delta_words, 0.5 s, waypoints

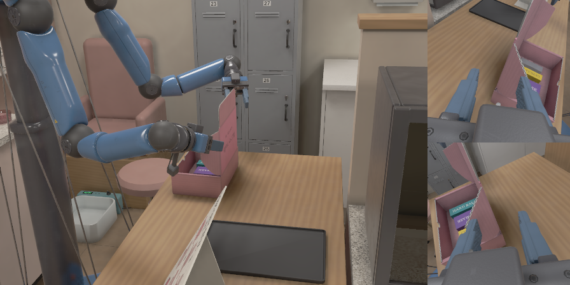R -27 518 1262, 49 42 76, 83 3 -55, 52. L 67 518 1629, 6 42 -90, -100 -3 -8, 52. Base. Camera 730, -1 38 93, 100 3 0

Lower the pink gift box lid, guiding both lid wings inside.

R right 12 down 5 away 5 tipaway 2 ccw 7 tipright 1 L right 9 down 5 near 9 tipnear 3 cw 7 B500500500
